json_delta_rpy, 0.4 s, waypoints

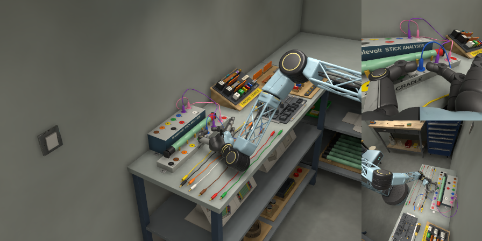R 890 -64 61, 80 -60 -1, -60 -80 1, 18, tips 0 -22 158, 30 125 157, 0 19 160, -30 125 157. Base. Camera 141 1331 1099, 46 -71 -52, -86 -51 -7

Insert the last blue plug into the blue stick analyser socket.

{"arm": {"position": {"x": -28.1, "y": -7.8, "z": 30.4}, "rotation": {"roll": 2.4, "pitch": 16.8, "yaw": 1.8}, "thumb": {"thumb_x": 0.0, "thumb_y": -0.3, "thumb_z": 0.4}, "index": {"index_x": 0.0, "index_y": -0.1, "index_z": 0.1}, "middle": {"middle_x": 0.0, "middle_y": 0.5, "middle_z": 0.4}, "ring": {"ring_x": 0.0, "ring_y": -0.5, "ring_z": 0.3}}, "base": {"forward": -0.1, "left": 0.0, "turn_left": 0.0}}
